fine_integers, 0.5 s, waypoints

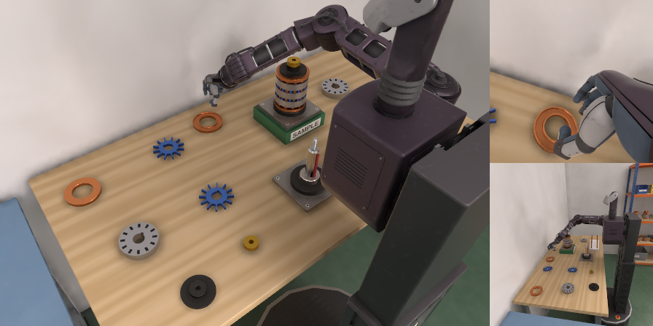R 650 1 125, 12 29 -95, 97 -25 5, 24, tips 13 14 90, 13 64 92, 5 37 62, -9 34 55, -18 33 50. Base. Camera -227 520 891, 55 -42 -72, -60 -80 0
65030,120,12527,-23346,-18205,-4119,2351,1298,1436,9024,1330,6426,9172,529,3669,6240,-871,3360,5517,-1812,3286,4997,0,0,0

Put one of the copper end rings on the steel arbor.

65042,83,-237,-23439,-18103,-4160,2346,1303,1442,9024,1328,6454,9142,530,3671,6273,-876,3365,5460,-1776,3287,5038,-18,15,0
